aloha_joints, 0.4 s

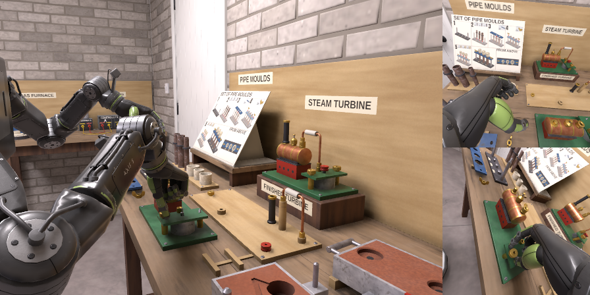R joints 34 42 -39 124 52 -78 10, 416 -120 919, 1 0 -100, 70 72 0, 0, tips 2 36 124, 28 57 125, 7 44 70, -9 39 63, -21 41 57. L joints 30 54 -17 134 49 -79 84, 457 189 1058, 23 -60 -77, -93 -36 0, 62, tips 15 -8 124, 21 -85 125, 4 -86 126, -13 -86 122, -28 -88 109. Torso joints 440. Camera 252 -819 1196, 40 90 -18, 91 -41 -1
[0.525, 0.935, -0.304, 2.339, 0.860, -1.372, 1.470, 0.65, 0.015, -0.008, 0.124, 0.021, -0.085, 0.125, 0.004, -0.086, 0.126, -0.013, -0.086, 0.122, -0.028, -0.088, 0.109, 0.588, 0.735, -0.683, 2.163, 0.909, -1.356, 0.173, 0.00, 0.002, 0.036, 0.124, 0.028, 0.057, 0.125, 0.007, 0.044, 0.070, -0.009, 0.039, 0.063, -0.021, 0.041, 0.057, 0.440]

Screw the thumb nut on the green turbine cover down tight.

[0.525, 0.935, -0.304, 2.339, 0.860, -1.372, 1.470, 0.65, 0.015, -0.008, 0.124, 0.021, -0.085, 0.125, 0.004, -0.086, 0.126, -0.013, -0.086, 0.122, -0.027, -0.087, 0.109, 0.588, 0.735, -0.683, 2.163, 0.909, -1.355, 0.173, 0.00, 0.011, 0.041, 0.124, 0.022, 0.050, 0.123, 0.007, 0.044, 0.069, -0.009, 0.040, 0.063, -0.021, 0.041, 0.057, 0.440]
